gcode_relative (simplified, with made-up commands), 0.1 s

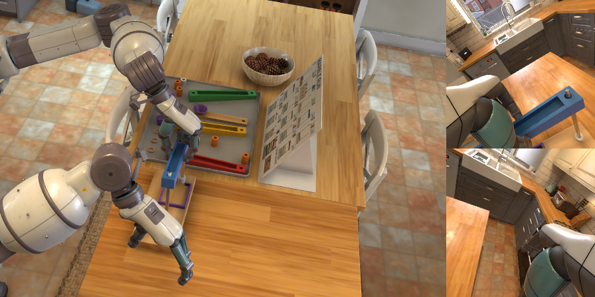R 777 -553 288, 0 0 -100, 87 -50 0, 119, tips 21 -14 152, 30 130 154, 6 130 155. L 789 -168 251, -2 -7 -100, -99 12 1, 15, tips 22 -31 153, 24 -79 155, 9 -54 83. Base. Camera 816 -1384 1345, 6 75 -65, 99 3 12

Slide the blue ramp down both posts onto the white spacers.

T2 G91 G1 X0.1 Y0.2 Z2.1 A0.8 B0.1 C0.3 S0.0
